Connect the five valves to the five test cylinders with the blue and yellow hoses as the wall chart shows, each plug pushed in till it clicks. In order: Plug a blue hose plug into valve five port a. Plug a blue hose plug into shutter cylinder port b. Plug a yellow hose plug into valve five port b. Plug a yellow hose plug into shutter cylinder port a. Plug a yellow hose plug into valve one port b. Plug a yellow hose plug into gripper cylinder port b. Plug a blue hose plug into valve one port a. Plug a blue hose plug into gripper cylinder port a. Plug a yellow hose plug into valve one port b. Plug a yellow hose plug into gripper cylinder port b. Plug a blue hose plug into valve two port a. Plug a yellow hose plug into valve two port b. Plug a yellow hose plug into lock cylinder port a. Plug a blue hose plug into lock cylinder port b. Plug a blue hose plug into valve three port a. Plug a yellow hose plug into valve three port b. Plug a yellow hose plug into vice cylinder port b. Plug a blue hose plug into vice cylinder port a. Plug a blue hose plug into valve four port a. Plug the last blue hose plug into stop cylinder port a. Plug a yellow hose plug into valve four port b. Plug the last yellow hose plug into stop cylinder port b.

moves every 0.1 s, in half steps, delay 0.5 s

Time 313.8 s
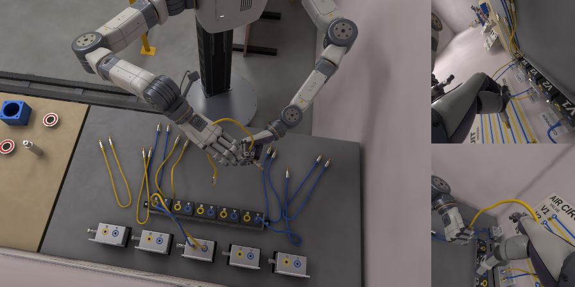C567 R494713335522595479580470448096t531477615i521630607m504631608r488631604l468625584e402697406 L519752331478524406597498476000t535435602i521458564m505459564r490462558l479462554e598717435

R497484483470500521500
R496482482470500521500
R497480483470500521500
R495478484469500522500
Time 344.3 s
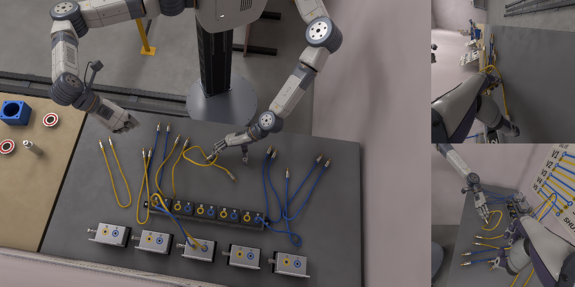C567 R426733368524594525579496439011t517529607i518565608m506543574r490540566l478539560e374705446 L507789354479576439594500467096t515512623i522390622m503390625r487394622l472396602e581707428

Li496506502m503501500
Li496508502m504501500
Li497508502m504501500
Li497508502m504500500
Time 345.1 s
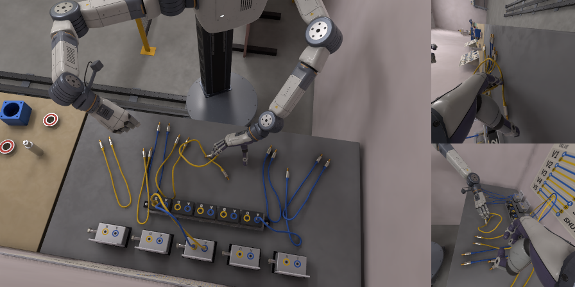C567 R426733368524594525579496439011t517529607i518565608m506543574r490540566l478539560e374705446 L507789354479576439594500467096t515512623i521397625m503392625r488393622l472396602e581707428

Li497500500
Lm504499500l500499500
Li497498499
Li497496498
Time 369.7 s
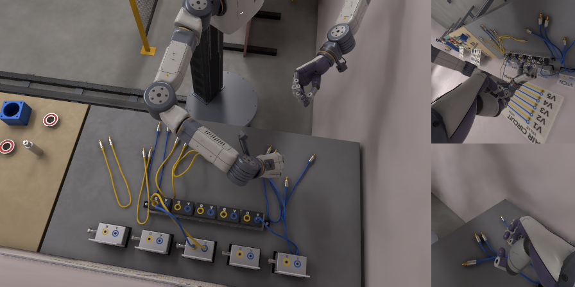C567 R539762341500595532599496512010t518529606i517566608m507543574r490540566l479539560e453714373 L563713372485497401586450489000t514454622i522449626m504451625r487449622l472447609e621691491

R521586477498516500500
R514576491498510500500
R508564502498506500500
R506550506
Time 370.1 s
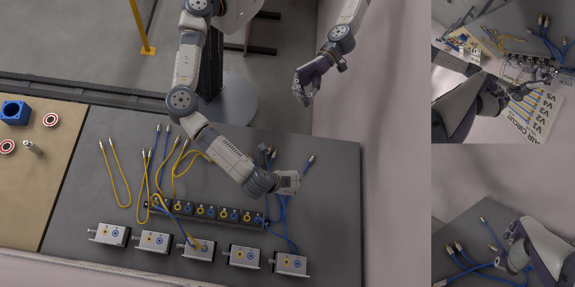C567 R552767328505594533600496494010t517529606i517566608m507543574r490540566l479539560e468715370 L563714372485497401586450489000t514454622i522449626m504451625r487449622l472447609e621691491

R502536506
R502518504500500500500
hold
hold
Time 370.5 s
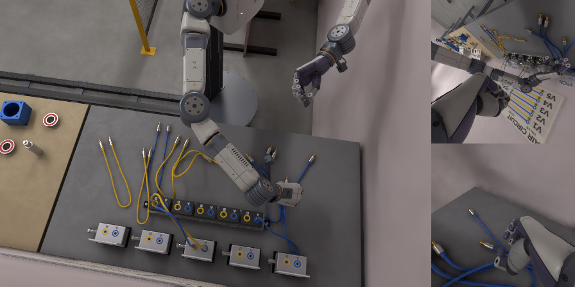C567 R557783324508594532599497485010t517529606i517566608m507543574r490540566l479539560e477723370 L563714372485497401586450489000t514454622i522449626m504451625r487449622l472447609e621691491

hold
hold
R502514508498500498500t500501500i500498499
R505528518498500494500t500503499i500496498m500500497r500500498l500500498e486508503
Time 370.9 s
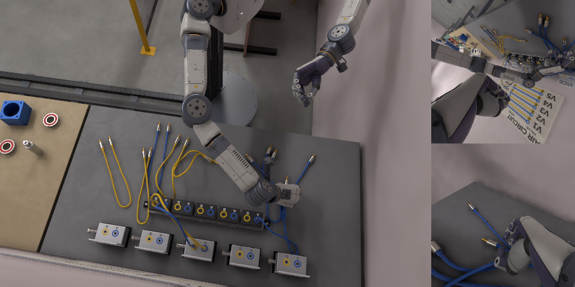C567 R557789325508594532599497484010t517529606i517566608m507543574r490540566l479539560e478727371 L563714372485497401586450489000t514454622i522449626m504451625r487449622l472447609e621691491

R505538522498500494500t500501500i500498499m499500500r500500499l500500499
R503536518498500494500i500500501m500500501r500500501l500500501
R503532514t500499501m500500502r500500501
R502522510l500500501
R502516506
Rt501505501i501495500
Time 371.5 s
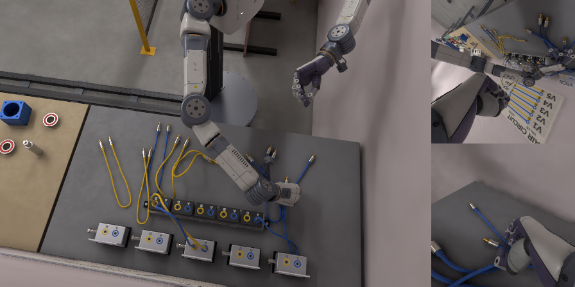C567 R558792327510594531599495484009t518530606i518564607m507543573r490540566l479539559e477728371 L563714372485497401586450489000t514454622i522449626m504451625r487449622l472447609e621691491

Rt501505500
Ri501495500
Ri500495500
Ri500495500
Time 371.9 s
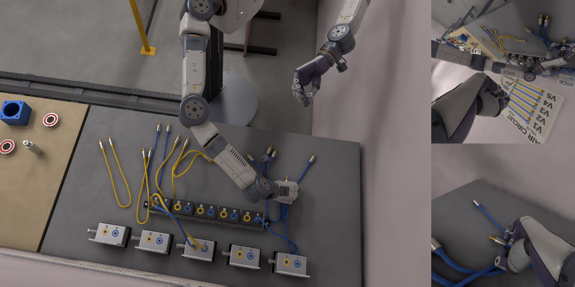C567 R559797329513595530598492484008t517530606i518564608m506543574r490540566l479539560e476730372 L563714372485497401586450489000t514454622i522449626m504451625r487449622l472447609e621691491

Rt500502499i500497498
Rt501510495i502491494m500500497r500501498l500501498
Rt502515492i503486491r500500497l501500497
Rt502516492i503485491m500500497r500500497l501501497
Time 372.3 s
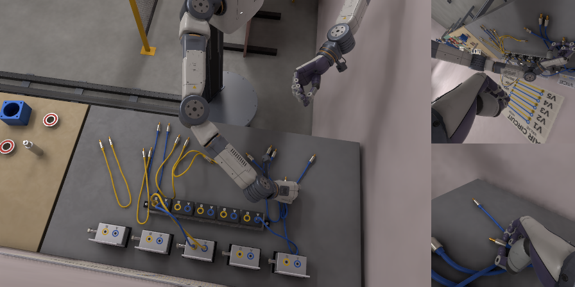C567 R559797329512595530598493484004t517532607i519559608m506543574r490540566l479539560e476730372 L563713372485497401586449489000t514454622i522449626m504451625r487449622l472447609e621691491

Rm500500497r500500497l501501497
Rm500500497r500500497
R502510502m500500497r500500497l500500498
R502506502t501516492i503485491m500500497r500500497l500500498
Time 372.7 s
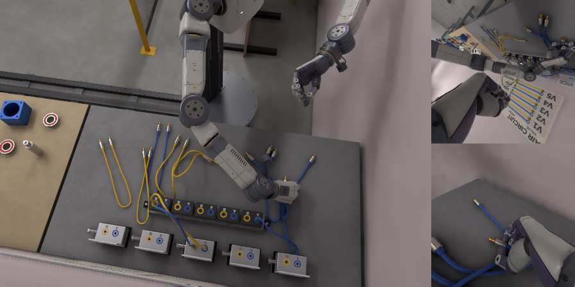C567 R559797329512595530598493484002t518533606i519557608m506543574r490540566l478539559e476730372 L563713372485497401586450489000t514454622i522449626m504451625r487449622l472447609e621691491

R502502502
R502496502m500500497r500501497l500501498
R502486502
R500478502
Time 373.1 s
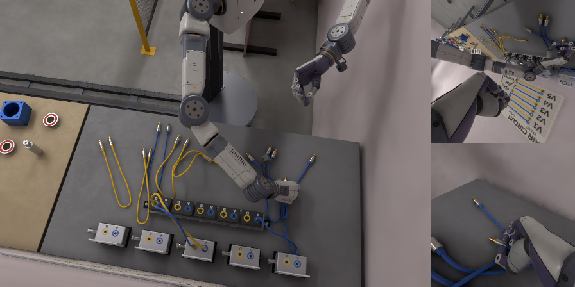C567 R559797329512595530598493484001t518534606i519556608m506543569r490540562l479540555e476730372 L563713372485497401586449489000t514454622i522449626m504451625r487449622l472447609e621691491

R500482500m500501498r499501499l500501499
hold
hold
Rr500502499l500500499
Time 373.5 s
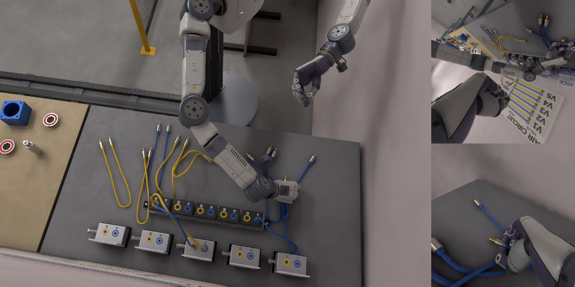C567 R559797329512595530598493484001t518534606i519556608m507544566r490540558l479541553e475730372 L563714372485497401586450489000t514454622i522449626m504451625r487449622l472447609e621691491

hold
hold
R500478500
R500456498
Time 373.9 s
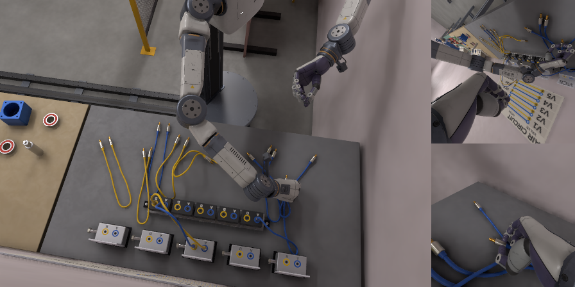C567 R559794330512595530598492484001t518534606i518556608m507544564r490541557l478542552e474728372 L563714372485497401586450489000t514454622i522449626m504451625r487449622l472447609e621691491

R502432494496500500500
R504420494492500500500e480456493
R504404492484498501500e474446493
R503394488474498503500
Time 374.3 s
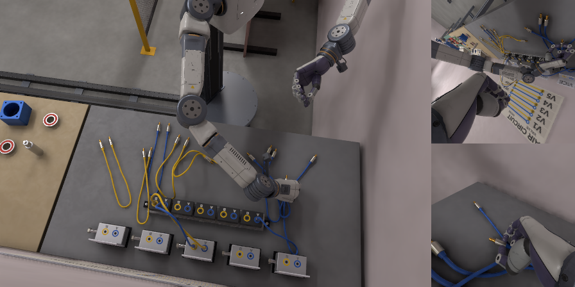C567 R559794330512595530598492484001t518534606i518556608m507545563r490543556l478542551e474728372 L563714372485497401586450489000t514454622i522449626m504451625r487449622l472447609e621691491

R501392484468498503500
R499392478464498504500
R495400474464496504500
R491408470462496506500
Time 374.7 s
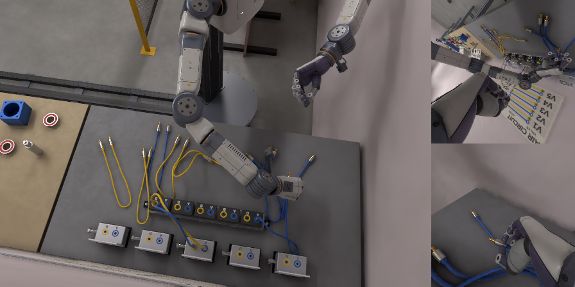C567 R559782329512595528598492484001t518534606i518556608m507545563r490543556l478542551e471723370 L563714372485497401586450489000t514454622i522449626m504451625r487449622l472447609e621691491

R484416465462496506500e482462503 Le500500500
R478422459462498504500e482468503
R472434453462498504500e480476505
R468446449462496504500e480484505
